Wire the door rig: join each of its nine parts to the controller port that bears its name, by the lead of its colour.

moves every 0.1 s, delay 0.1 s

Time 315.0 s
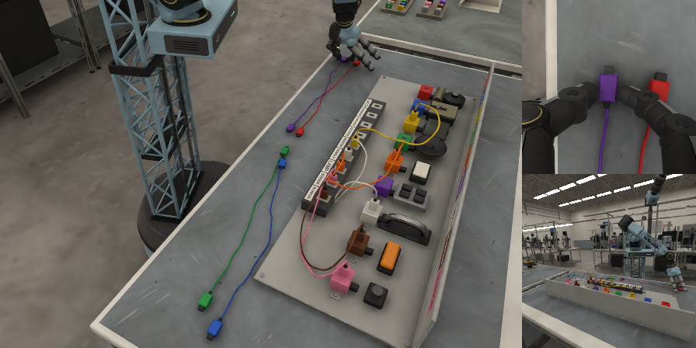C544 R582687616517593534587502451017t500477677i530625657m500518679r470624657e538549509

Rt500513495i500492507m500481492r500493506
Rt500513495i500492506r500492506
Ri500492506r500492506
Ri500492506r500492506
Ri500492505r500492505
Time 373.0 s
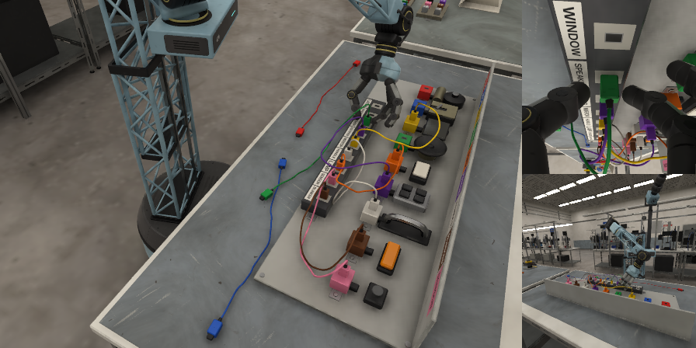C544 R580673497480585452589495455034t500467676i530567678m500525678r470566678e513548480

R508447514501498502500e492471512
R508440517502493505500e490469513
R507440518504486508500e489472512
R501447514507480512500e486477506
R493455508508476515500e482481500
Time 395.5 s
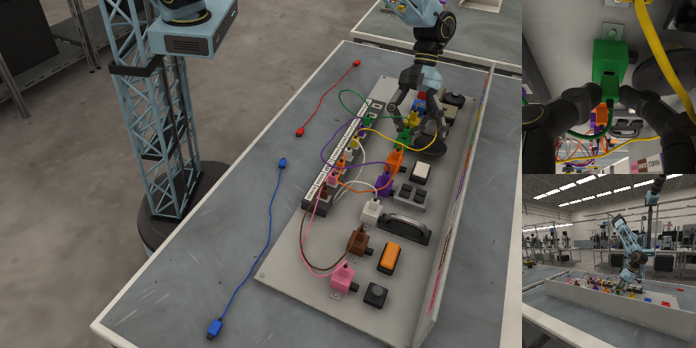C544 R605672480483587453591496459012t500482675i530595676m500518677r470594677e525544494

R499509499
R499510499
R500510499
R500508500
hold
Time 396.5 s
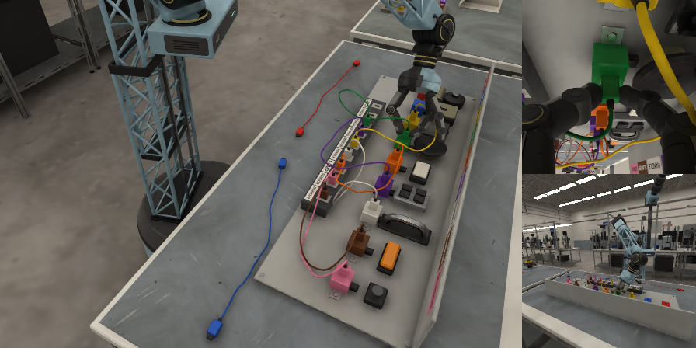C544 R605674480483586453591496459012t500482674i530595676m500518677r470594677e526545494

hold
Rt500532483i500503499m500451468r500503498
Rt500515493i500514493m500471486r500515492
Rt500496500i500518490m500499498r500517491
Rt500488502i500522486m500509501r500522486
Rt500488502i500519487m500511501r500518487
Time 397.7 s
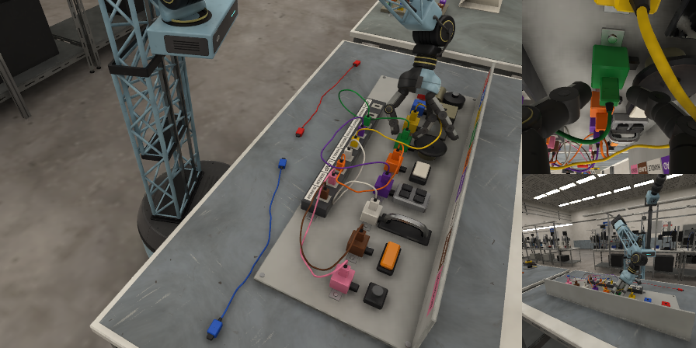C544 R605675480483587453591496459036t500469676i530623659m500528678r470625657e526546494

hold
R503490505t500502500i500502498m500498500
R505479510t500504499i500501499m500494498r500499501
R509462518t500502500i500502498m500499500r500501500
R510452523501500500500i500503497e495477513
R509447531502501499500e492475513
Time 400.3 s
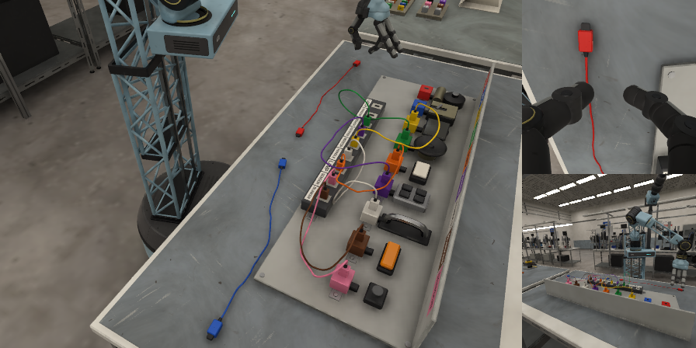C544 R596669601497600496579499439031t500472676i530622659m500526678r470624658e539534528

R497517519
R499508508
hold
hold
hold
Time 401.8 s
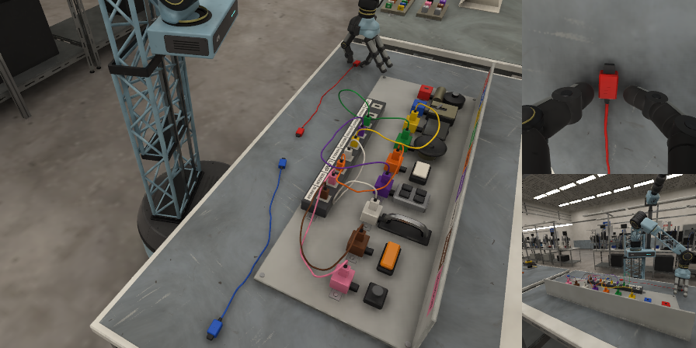C544 R593687609497600498579501439031t500472676i530622659m500526678r470624658e547545534

hold
Rt500502500i500502498m500499500r500501499
Rt500505500m500496500
hold
Rt500505500i500503497m500496500
Rt500505500m500496500
Rt500505500m500496500
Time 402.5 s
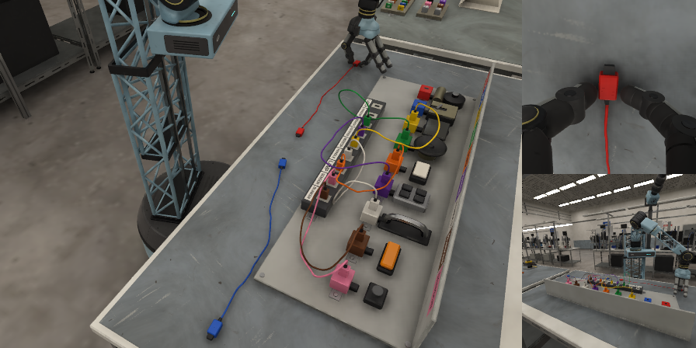C544 R593687609497600498579501439023t500476676i530621660m500522678r470623658e547545534

Rt500505500m500496500
Rt500502500m500499500
Rt500504498i500503497m500493497r500500499
Rt500508496i500499500m500486494r500497503
Rt500512495i500495504m500481492r500493506
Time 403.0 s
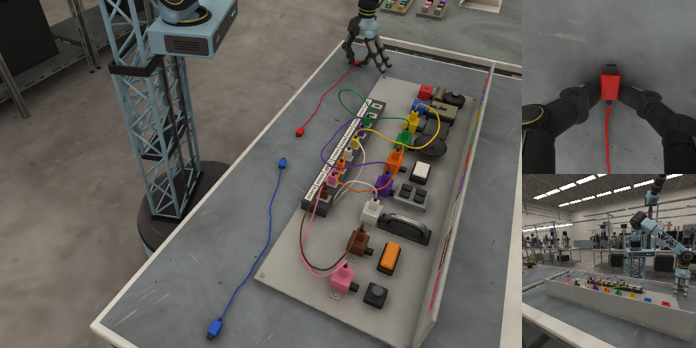C544 R593687610497600498579502439017t500479676i530621661m500520678r470623659e547545534

Ri500493505r500492506
Ri500494504r500491507
Ri500496502r500493505
Rr500493505
Ri500503498r500496503
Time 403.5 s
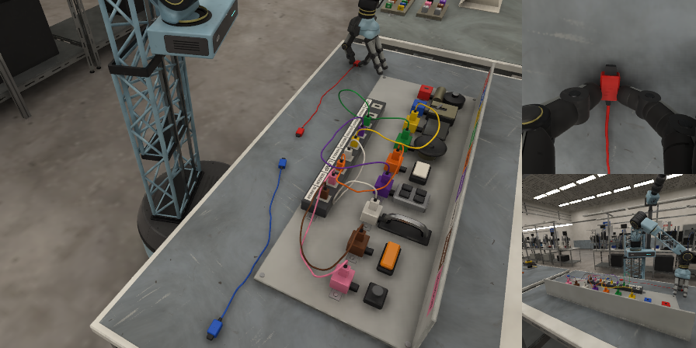C544 R593687609497600498579501439014t500480675i530605672m500518677r470611668e547545534

Ri500504497r500496502
R500498500
R500491499r500499500
R500480498500500499500
R501465493499498496500e483472495
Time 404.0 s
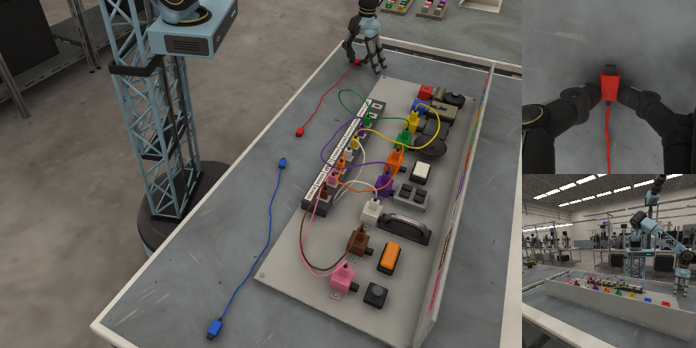C544 R593685609497600498579501439014t500480675i530602674m500518677r470601674e546544534

R502455486497495491500e474460493
R506462469496492485500e467454491
R508479455496490481500e465456491
R508497454497491482500e472468493
R507507461498493484500e481475504
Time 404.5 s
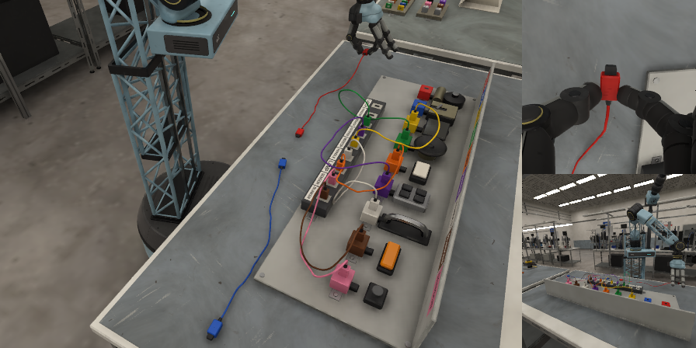C544 R596669598517598494583483448014t500480675i530602674m500518677r470601674e533525530

R506512466499494486500e486477518
R506514466499496490500e491481522
R507517464500498494500e499495508
R508517467500500497500e504506494
R506515476
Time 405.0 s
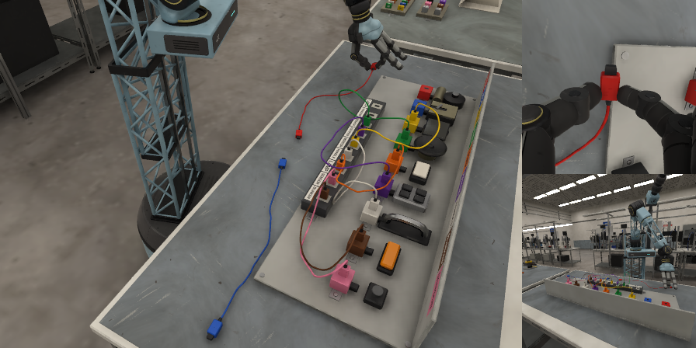C544 R601676577538592495582464456014t500480675i530602674m500518677r470601674e527516535

R503507488
R501502496
hold
hold
R500500501
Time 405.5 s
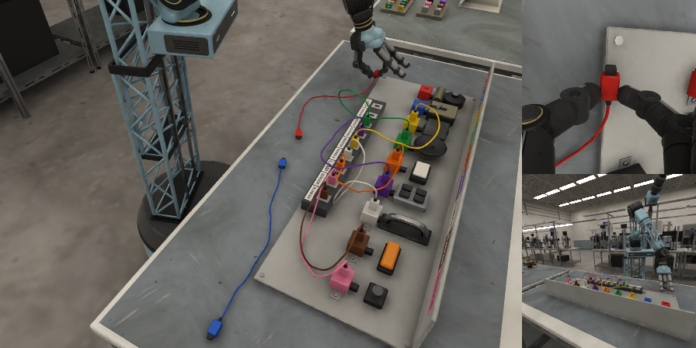C544 R602679572539592495582463456014t500480675i530602674m500518677r470601674e528519532

R503502504
R506504507
R508507509499499500500
R508509508
R506508505
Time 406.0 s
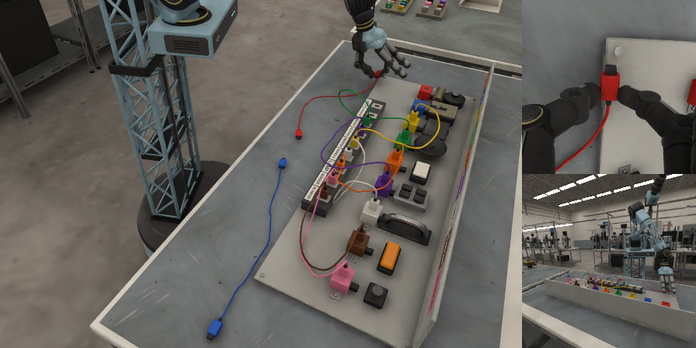C544 R604681574538592495582463456014t500480675i530602674m500518677r470601674e530521533

R504506501
R502504499
R502504499501500499500
R501504498506498497500
R500503498511495494500
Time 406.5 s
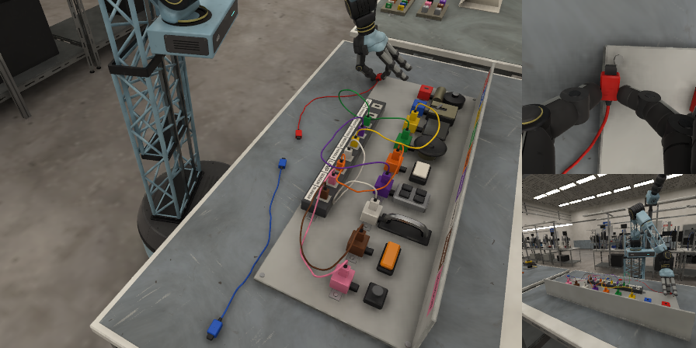C544 R606684576539592496582463456014t500480675i530602674m500518677r470601674e533524533

R499503496514494493500e489517446
R499504497514494493500e489526441
R500505498513494493500
R500505498513494493500
R500504497514494493500
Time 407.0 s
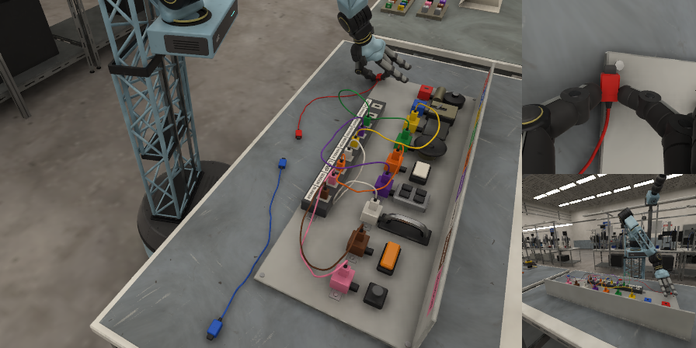C544 R606685575548586517582463457014t500481675i530602674m500518677r470601674e528533510

R500503498515494492500
R500504498515493492500
R501505497515493492500
R502505497515494492500
R502506498516494492500
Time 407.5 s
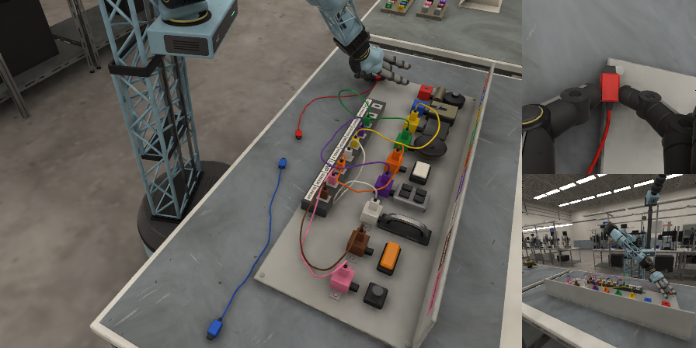C544 R606686575555571544582463457014t500481675i530602674m500518677r470601674e516559476

R502506498516494491500
R502507498515494491500
R502507498515493491500
R502508499515493492500
R502507498512495494500
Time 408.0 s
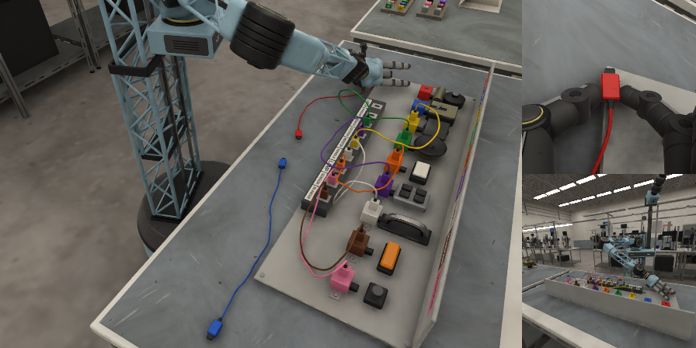C544 R607687574557549566582463457014t500482674i530602674m500519677r470601674e499593456

hold
hold
R501504501
hold
hold
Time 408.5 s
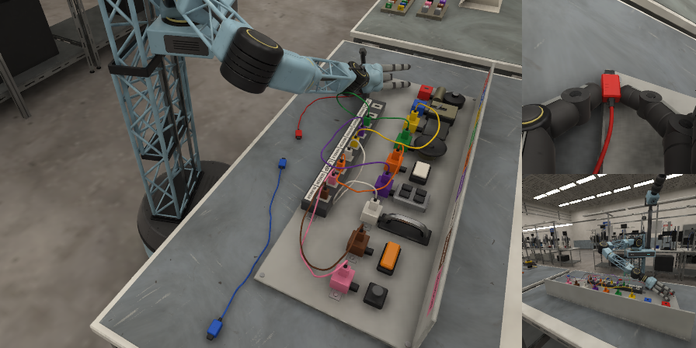C544 R607687574556541572582464457014t500482674i530602674m500519677r470601674e493606453

hold
R499494502496498498500t500512495i500507496m500475489r500508495
R497484503493496497500t500523489i500508495m500459477r500509494
R498476503489495497500t500534481m500447463r500508495
R499475501487495497500i500504497r500505497
R502476500485494497500r500503498
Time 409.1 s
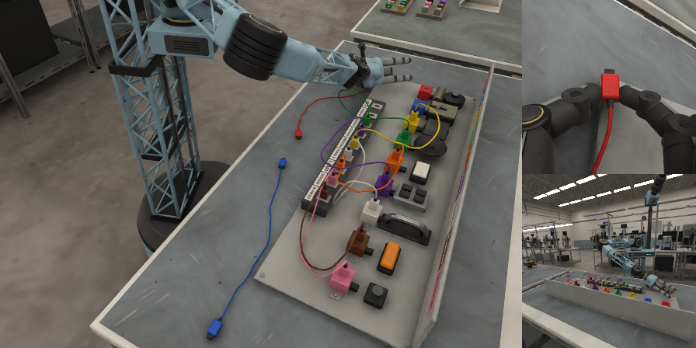C544 R606682575554545570583458463013t500482675i530608670m500518677r470606672e496595454

R502478501484495498500t500534481m500448464
R503481500483497499500i500502499
R504485499482498499500e520432536
R505487499481498499500m500447463r500499501e519436540
R506487498479499499500e519435547
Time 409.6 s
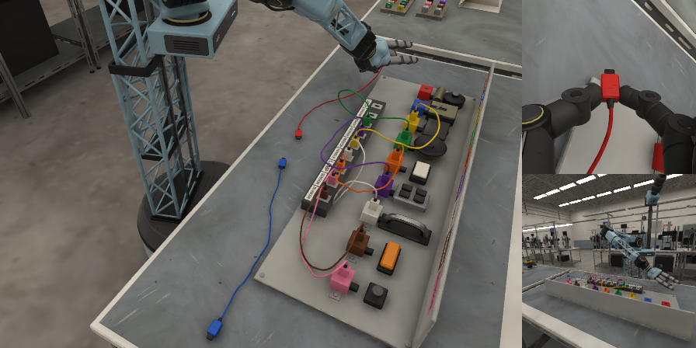C544 R607672575552561559583447482012t500482674i530605672m500518677r470608670e505561467

R507487498478501500500e519435554
R507488498477503500500e517442557
R510488495474504500500e518446564
R512487495471506500500e519455564
R513488495471508501500e521470556
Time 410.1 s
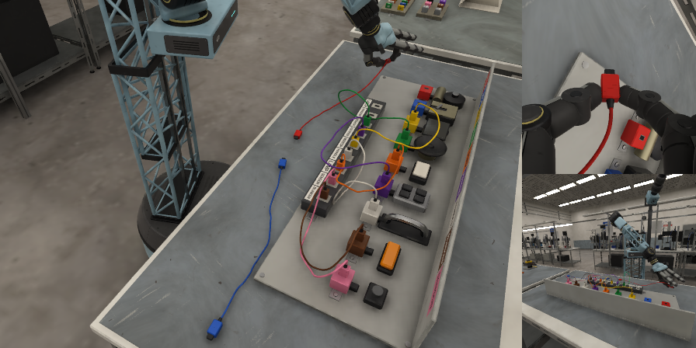C544 R611667572554579531582443503012t500482674i530607671m500518677r470606672e514532493

R512490494473509503500e522481553
R514492492475511505500e524487555
R517492492476513506500e526493556
R518493492477515508500e529502552
R520494489479518511500e533514546
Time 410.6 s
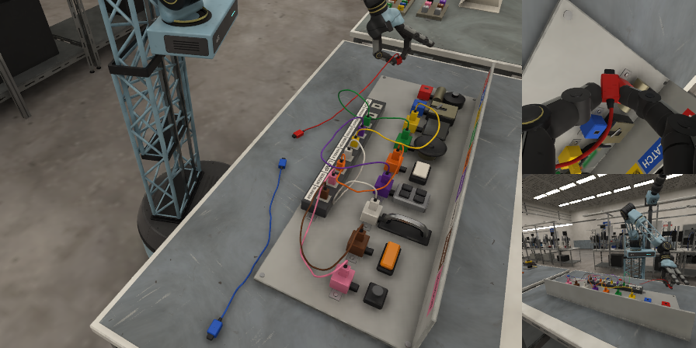C544 R618662567550585484587452513012t500482674i530607671m500518677r470606672e525521520

R523495488482521514500e536526540
R524497487487523516500e536535531
R523499486492524516500e535541522
R523500484498523515500
R524502482503521513500
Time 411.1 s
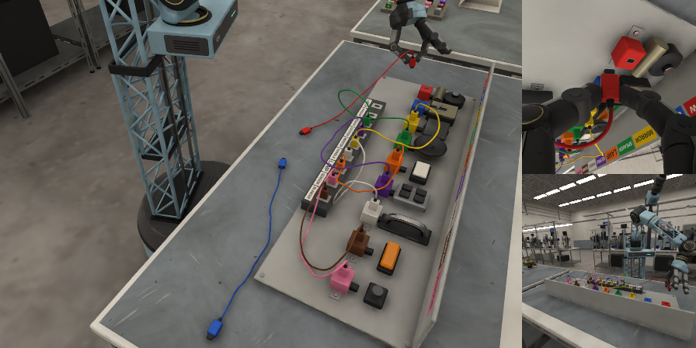C544 R627659561520585451596473494012t500482674i530607671m500518677r470606672e541534537

R526507479505518510500
R528515476504513506500
R525521478503508503500e516539498
R516521485e510528497
R506516493500501499500
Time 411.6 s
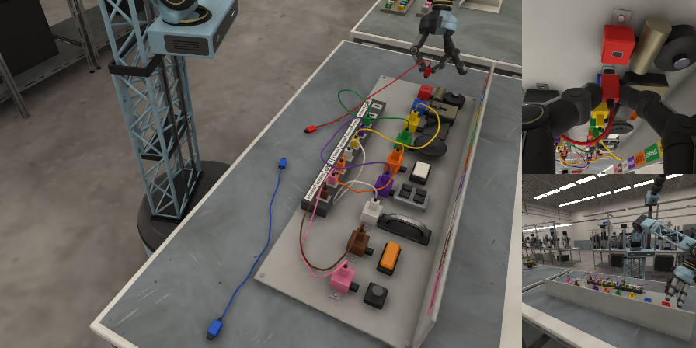C544 R641664551488589455592494462012t500482674i530607671m500518677r470606672e552555538

R501507498
hold
R500500500
R500500500500500500500
R500500500
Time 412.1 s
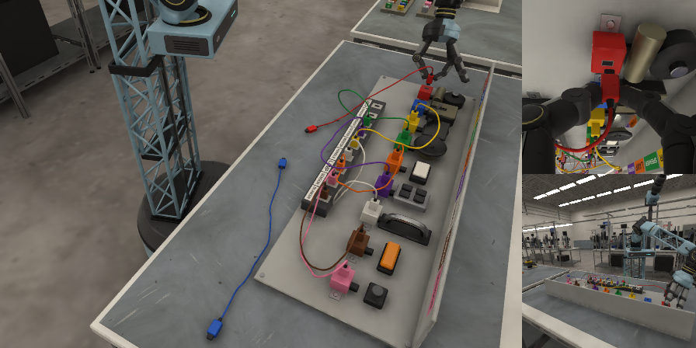C544 R642668549488589456592493461012t500482674i530607671m500518677r470606672e554559538

hold
hold
R499501500499501501500
R500503501498501502500
R500504502497501502500
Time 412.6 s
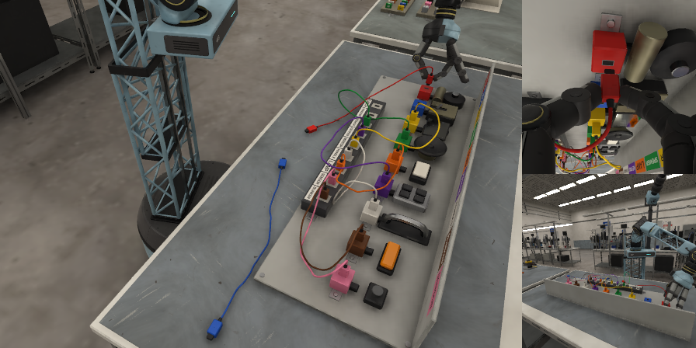C544 R642669549486588455592494460012t500482674i530607671m500518677r470606672e554559538

R500504502496501502500
R500503501497501502500
R500503500498501502500
R500503499
R500503500
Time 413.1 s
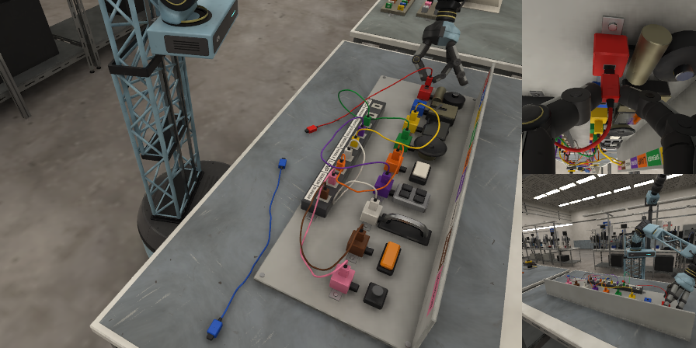C544 R642671549483586451591495459012t500482674i530607671m500518677r470606672e556563542

R500504500
R500504500
R500504500
R499504500
hold
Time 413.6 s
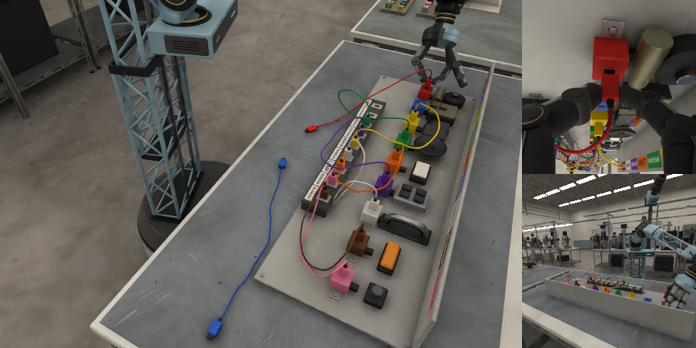C544 R642672549483586451591495459012t500482674i530607671m500518677r470606672e557565543

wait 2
R500505500
R500508499
R499510499
R499511499t500533482i500501499m500447462
R499511499
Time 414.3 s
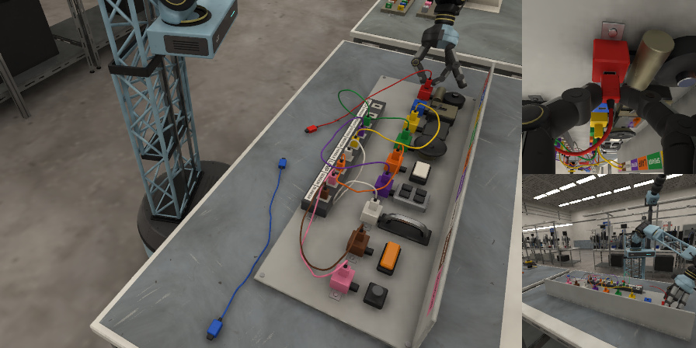C544 R642673549483585451591495459012t500483674i530607671m500518677r470606672e557565543

R499512499t500534481m500448465
hold
hold
R500505499
R500503500
R500502500
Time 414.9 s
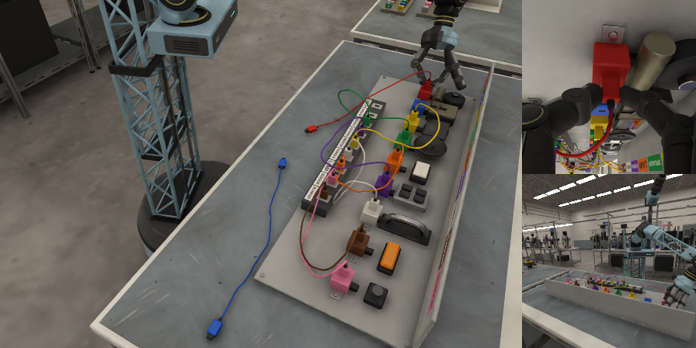C544 R642674549483585451591495459012t500483674i530603673m500518677r470606672e557566543

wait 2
Rt500518492i500502499m500470486
Rt500499500i500501500m500499500r500501500
Rm500500501
Rm500501500
Rt500500499i500499501r500501500
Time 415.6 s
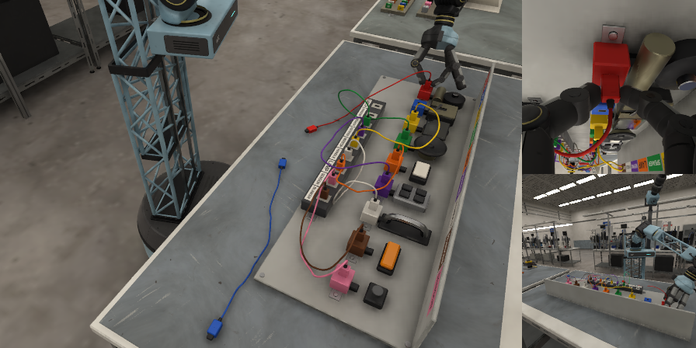C544 R642674549483586451591495459015t500481674i530604673m500519677r470606672e557566543

Rt500499500i500501499m500500499r500500501
Rt500495500i500503498m500504499r500503498
Rt500490501i500512492m500507500r500509493
Rt500490501i500514490r500514489
Rt500494501i500515488m500504501
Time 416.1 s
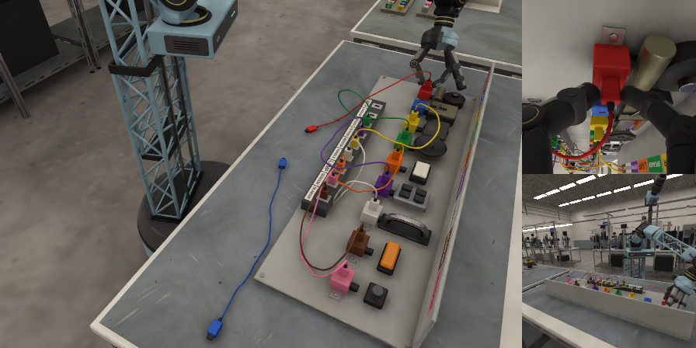C544 R642675549483586451591495459021t500478674i530605672m500522677r470607671e557566543

Rt500497501i500510491r500510492
Ri500510492r500507495
Ri500508493r500505496
Ri500507494
hold
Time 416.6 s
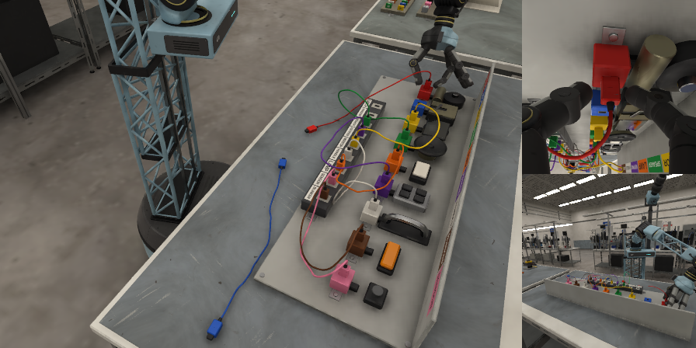C544 R642675549483586451591495459034t500470676i530620661m500528678r470624657e557566543

R501495501m500499500
R502485504t500506498i500501499m500490497r500501499e498495499
R504469508t500501500i500502498m500499500r500503497e497488502
R507453512t500506499i500501499m500492498r500502498e496482508
R509442516501496502500t500499501i500504496m500504502r500504496e495479512
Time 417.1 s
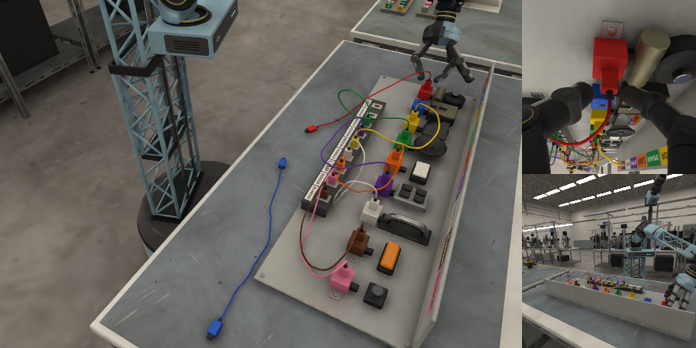C544 R643669550483586451591495459027t500473675i530622660m500522677r470621660e556564543

R509439519503491506500m500503501e496482514
R502442517505486510500e493480510
R491449513507480513500i500504496r500505496e490476499
R477463503509476515500e483471481
R463481488509474516500e479469465
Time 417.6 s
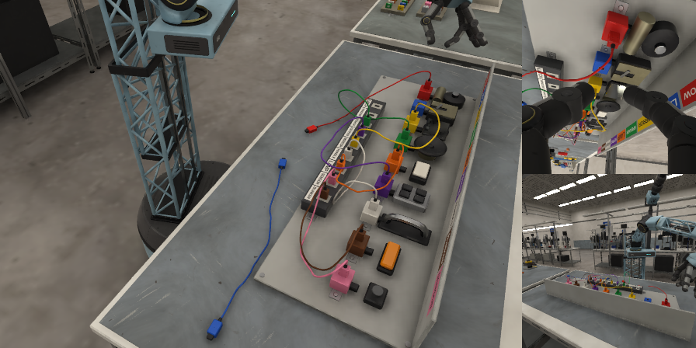C544 R645640559482587454597509478030t500472676i530622660m500526678r470622660e553552547

R455496478510474516500i500503497r500501499e475471455
R453504475510474516500e474477453
R453506475511473516500
R453508474511473515500
R453509474512473515500i500503497e472487456
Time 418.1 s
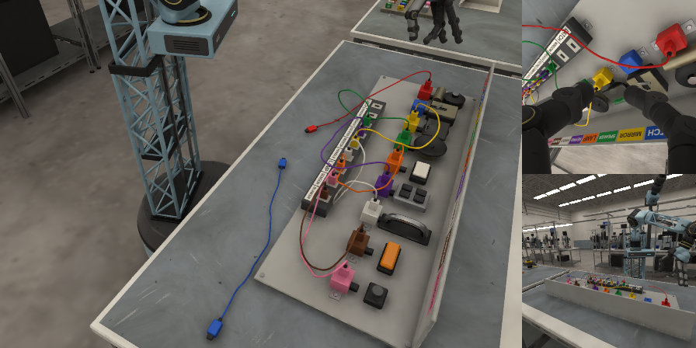C544 R626636551480589459592532523031t500472676i530621660m500526678r470625656e540538527

R453509474512473515500e472492456
R454509474512473514500e471494457
R454509473512473513500i500503497e469494459
R453509473512473513500e468496460
R453509474512473513500e468499460
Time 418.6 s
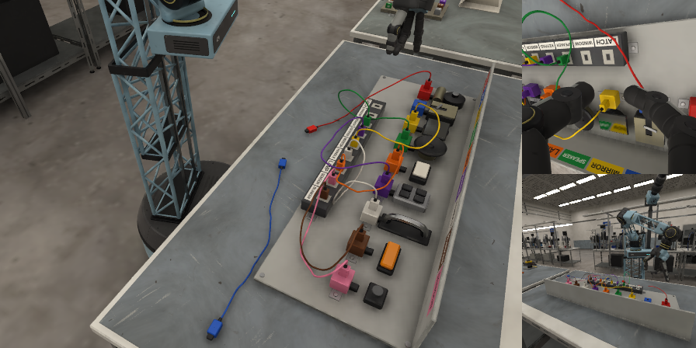C544 R600640537476591466555541573031t500472676i530620661m500526678r470625656e525532505

R454509474512473513500i500503497e467501460
R453510474513472512500e465503461
R454513475513472512500i500503497e465507462
R455516476513472511500i500503497e466511463
R457521476513473511500i500503497e468515464
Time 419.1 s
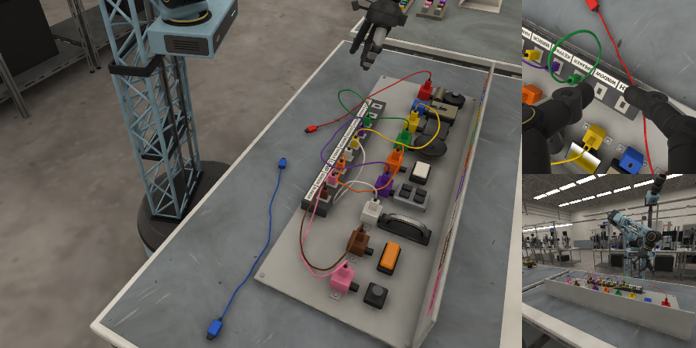C544 R579644526473592472509531595031t500472676i530618663m500526678r470625656e507532486

R458526476513473510500e469519465
R458533477512475509500i500505496e472524466
R460540478511478507500e474526468
R464545480508483505500e479527473
R469545483505490503500i500505496e485526479
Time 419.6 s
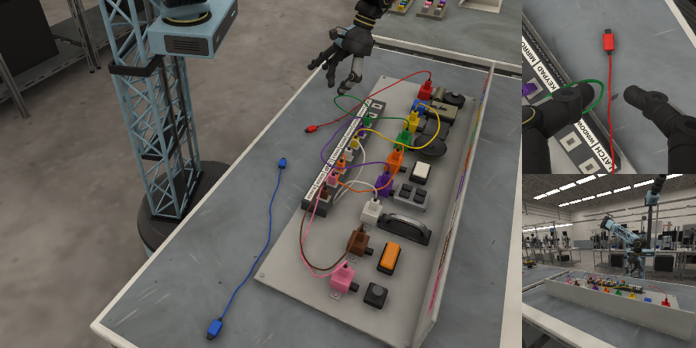C544 R555659513469593480456505590031t500472676i530618663m500526678r470625656e491542468

R477538488502496502500i500505496e491521485
R485527492e495514490
R491516496
Ri500502498
hold
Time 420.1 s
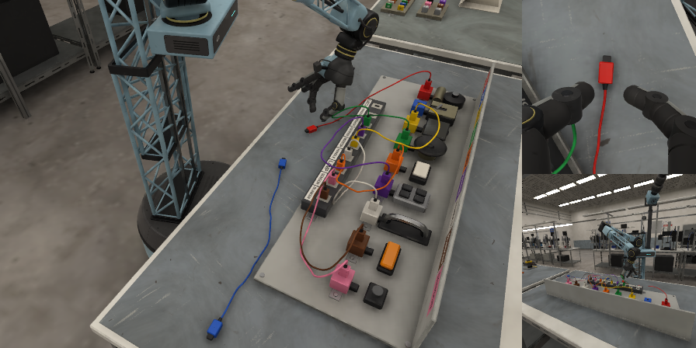C544 R544676507468593481448500585031t500472676i530623659m500526678r470625656e487552461

hold
hold
R498506497
R495512494499500499500
R494517493
R495518495499501499500e501510496
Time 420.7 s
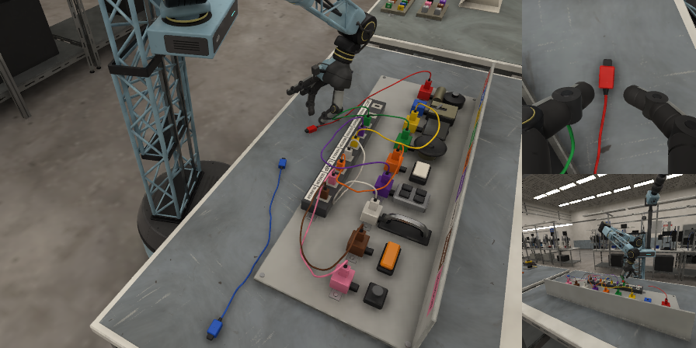C544 R543679505468593480448500586031t500472676i530623659m500526678r470625656e487553460

R497517498e502511496
R499514499e503510497
R500509500
R500506501
hold
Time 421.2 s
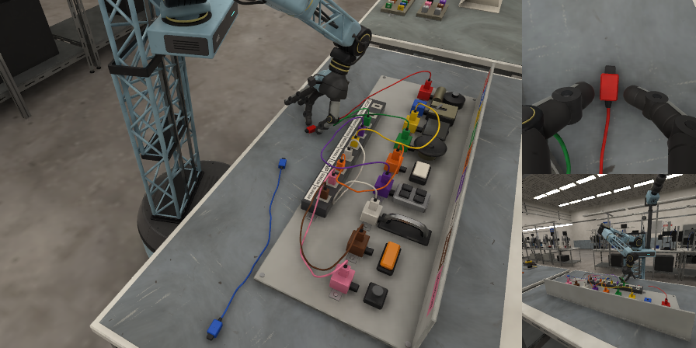C544 R542687504469593480449501586031t500472676i530623659m500526678r470625656e488557459

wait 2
Rt500503500i500502498m500497500
Rt500505500m500496500
hold
Rt500505500m500496500
Rt500505500m500496500
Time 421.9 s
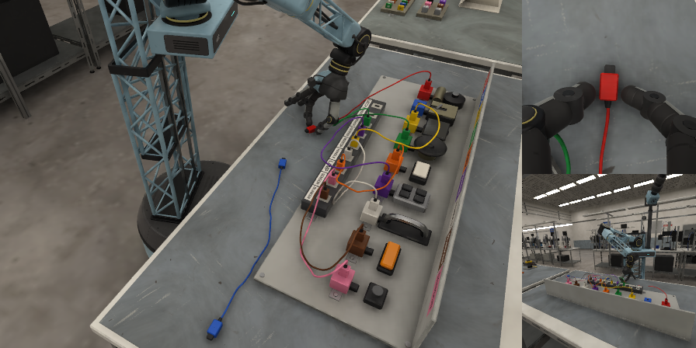C544 R542687504469593480449502586026t500474676i530622659m500523678r470625656e488557459

Rt500505500m500496500
Rt500505500m500496500
Rt500505500m500496500
Rt500502499m500498499r500499501
Rt500508497i500500499m500490496r500496504
Rt500512495i500496503m500483493r500493506
